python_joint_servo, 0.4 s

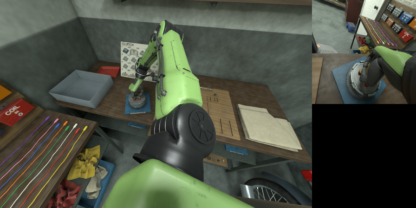R joints -60 116 73 57 64, 392 -469 100, -14 3 -99, 43 90 -3, 2, tips 17 33 106, 19 56 109, 7 45 62, -10 43 56. Torso joints 754. Base. Head -66 52. Camera 81 -69 652, 25 -56 -79, -91 -41 0
arm.servo_j([-1.046, 2.026, 1.269, 0.986, 1.117])
arm.gripper.move(0.002)
arm.move_thumb(0.017, 0.033, 0.106)
arm.move_index(0.019, 0.056, 0.109)
arm.move_middle(0.007, 0.045, 0.062)
arm.move_ring(-0.010, 0.043, 0.056)
torso.move(0.754)
base.move(0.000, 0.000, 0.000)
head.move(-1.153, 0.909)

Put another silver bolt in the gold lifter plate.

arm.servo_j([-1.044, 2.024, 1.269, 0.988, 1.117])
arm.gripper.move(0.000)
arm.move_thumb(0.017, 0.035, 0.104)
arm.move_index(0.020, 0.050, 0.106)
torso.move(0.748)
